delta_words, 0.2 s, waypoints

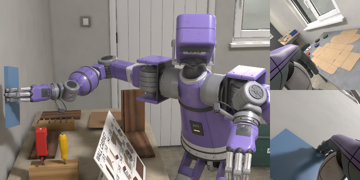R -468 438 1345, -100 3 3, -3 -27 -96, 96, tips 15 -11 123, 22 107 123, 4 107 124, -12 106 122. L 231 468 784, -9 97 -24, 33 26 91, 34, tips 15 -22 124, 21 -71 125, 4 -71 125, -13 -71 121. Base. Camera 791, 0 29 96, 100 1 0

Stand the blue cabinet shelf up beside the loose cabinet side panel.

R right 1 up 5 away 18 tipaway 7 cw 1 tipleft 5 close 8t496524503i499483504m500493501r500495501 L right 0 open 1t500500500i500499500m500500500r500500500 B500500500
